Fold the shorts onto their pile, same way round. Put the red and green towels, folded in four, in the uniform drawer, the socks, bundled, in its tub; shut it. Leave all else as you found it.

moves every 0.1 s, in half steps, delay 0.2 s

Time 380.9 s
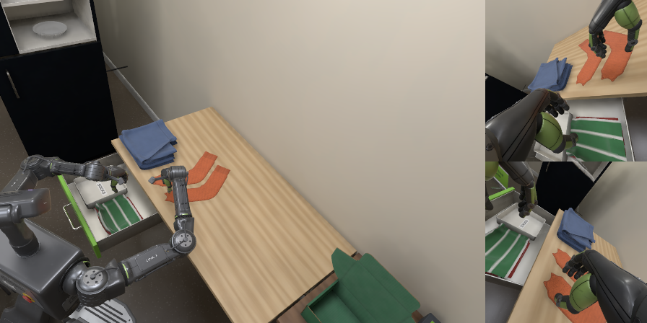C546 R455812497499600499454500589043t515518624i521576625m504576625r487577621l473578610e481781404 L402812490501600500469500405047t515484624i521422625m504422625r488422622l472420609e320785483

R546498528501476498500 L524496487500482500500e541472497
R533494520501482498500 L518494491500488500500e533480496
R515498509501492498500 L507496494500492500500e517492497
Le504496500
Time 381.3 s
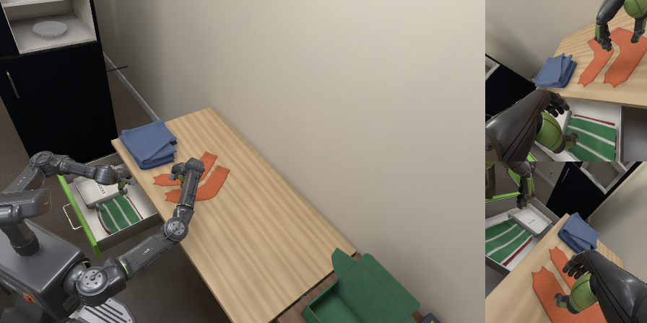C546 R466812505500600500437500578043t515518624i521576625m504576625r487577621l473578610e472777415 L408812487500600500484500401047t515484624i521422625m504422625r488422622l472420609e330778483

hold
R498498495500500500500
hold
hold
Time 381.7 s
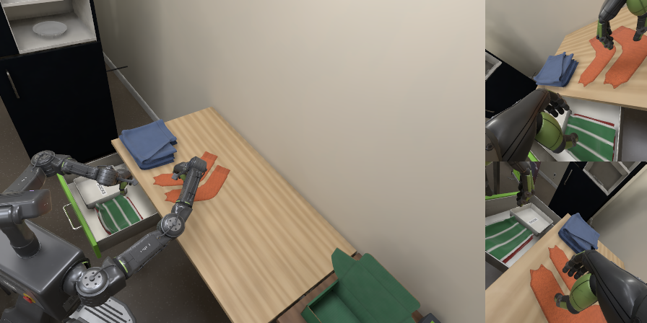C546 R467812506500600500435500576043t515518624i521576625m504576625r487577621l473578610e469776418 L409812487500600500487500401047t515484624i521422625m504422625r488422622l472420609e332776483

hold
L498500499
R495500497
hold
R497498496 L496498498
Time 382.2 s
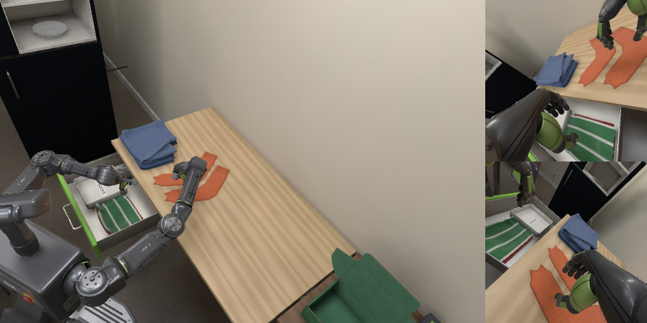C546 R467812506500600500435500576043t515518624i521576625m504576625r487577621l473578610e469776418 L409812487500600500487500401047t515484624i521422625m504422625r488422622l472420609e332776483

hold
L498498499
B501498502
B506493506
B512485512
